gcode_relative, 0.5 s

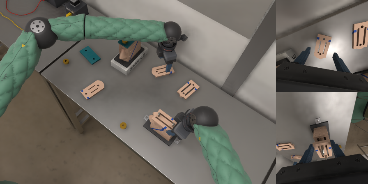R 704 -221 973, -1 39 -92, -100 -1 0, 55. L 956 10 929, 0 0 -100, -55 -84 -1, 75. Camera 331 -326 1879, 38 30 -87, 64 -77 2

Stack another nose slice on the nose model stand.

T1 G91 G1 X-0.1 Y0.3 Z-22.6 A0.2 B0.1 C0.1 S74.9
T2 G91 G1 X0.0 Y-0.1 Z0.0
